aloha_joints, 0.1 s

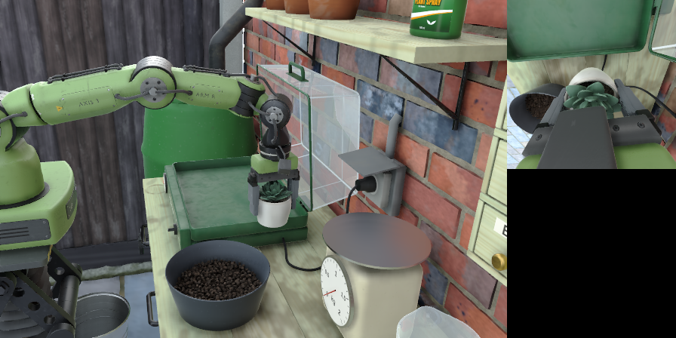R joints 9 71 8 41 20 68 -121, 579 -90 141, 0 0 -100, 99 10 0, 83. Torso joints 337. Camera 285 -980 619, 25 89 -38, 96 -26 1
[0.161, 1.233, 0.136, 0.708, 0.341, 1.184, -2.108, 0.88, 0.337]

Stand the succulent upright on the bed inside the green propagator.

[0.158, 1.224, 0.141, 0.722, 0.346, 1.177, -2.106, 0.84, 0.337]
